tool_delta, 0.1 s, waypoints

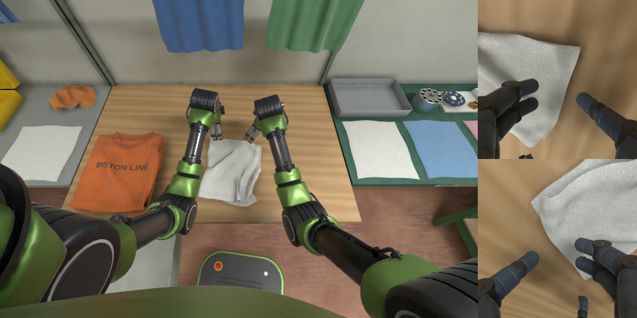R 58 707 521, -31 95 5, -55 -14 -83, 39, tips 0 -29 146, 12 27 147, -12 27 146. L -83 710 537, 10 99 -6, -1 6 100, 41, tips 0 30 145, 12 -29 147, -12 -29 147. Base. Head 8 60. Camera 1596, 0 87 50, 100 0 0

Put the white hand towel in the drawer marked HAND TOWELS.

R499501502499504497504t500499500i500501500m500503500 L500501503502500501502t500501500i500500500m500499500 B500500500 E505500
